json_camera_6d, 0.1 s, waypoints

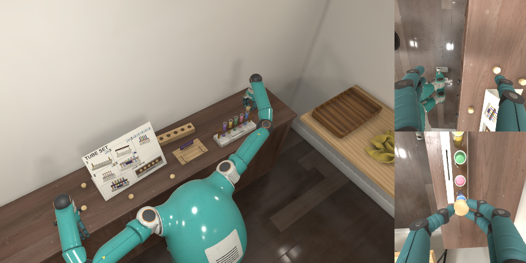R 333 -155 1924, -3 62 78, -56 -66 50, 17, tips 0 -17 145, 12 19 146, -12 15 147. L -566 444 1442, -1 63 78, -57 -64 51, 126, tips 0 75 145, 12 -74 147, -12 -74 147. Base. Camera 2382, 2 -63 -77
{"right": {"position": [0.333, -0.155, 1.924], "rotation": [-0.825, 0.427, -0.369, -0.564, -0.658, 0.499], "gripper": 0.017, "thumb": [0.000, -0.017, 0.145], "index": [0.012, 0.019, 0.146], "middle": [-0.012, 0.015, 0.147]}, "left": {"position": [-0.566, 0.444, 1.442], "rotation": [-0.819, 0.442, -0.365, -0.573, -0.641, 0.511], "gripper": 0.126, "thumb": [0.000, 0.075, 0.145], "index": [0.012, -0.074, 0.147], "middle": [-0.012, -0.074, 0.147]}, "base": [0.000, 0.000, 0.000]}

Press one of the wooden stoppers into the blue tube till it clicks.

{"right": {"position": [0.332, -0.155, 1.922], "rotation": [-0.823, 0.432, -0.369, -0.567, -0.660, 0.493], "gripper": 0.002, "thumb": [0.000, 0.009, 0.131], "index": [0.012, -0.005, 0.136], "middle": [-0.012, -0.008, 0.136]}, "left": {"position": [-0.566, 0.444, 1.442], "rotation": [-0.827, 0.434, -0.357, -0.562, -0.647, 0.515], "gripper": 0.126, "thumb": [0.000, 0.075, 0.145], "index": [0.012, -0.074, 0.147], "middle": [-0.012, -0.074, 0.147]}, "base": [0.000, 0.000, 0.000]}
